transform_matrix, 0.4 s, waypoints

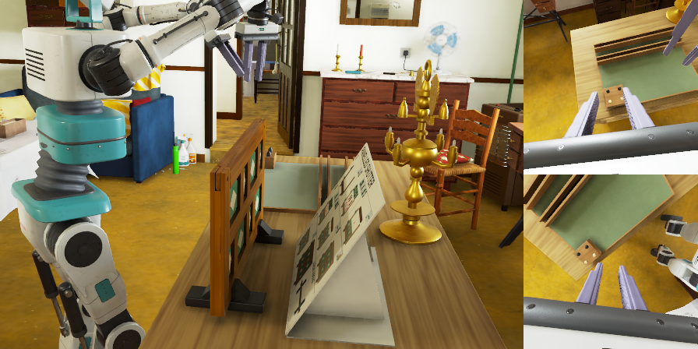R 562 -88 337, 2 14 -99, -100 3 -2, 31. L 623 65 334, 40 -45 -80, -74 -67 0, 47. Base. Camera -447 -1513 546, 57 77 -29, 81 -59 3
right matrix: -0.027 -0.999 0.022 0.562 -0.989 0.029 0.142 -0.088 -0.143 -0.018 -0.990 0.337; gripper: 0.031
left matrix: 0.536 -0.741 0.405 0.623 -0.589 -0.671 -0.450 0.065 0.606 0.003 -0.796 0.334; gripper: 0.047
base: 0.000 0.000 0.000

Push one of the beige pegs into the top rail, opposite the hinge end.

right matrix: -0.027 -0.999 0.024 0.561 -0.989 0.030 0.145 -0.089 -0.145 -0.020 -0.989 0.337
left matrix: 0.536 -0.741 0.405 0.623 -0.590 -0.672 -0.448 0.063 0.604 0.002 -0.797 0.334
base: 0.000 0.000 0.091
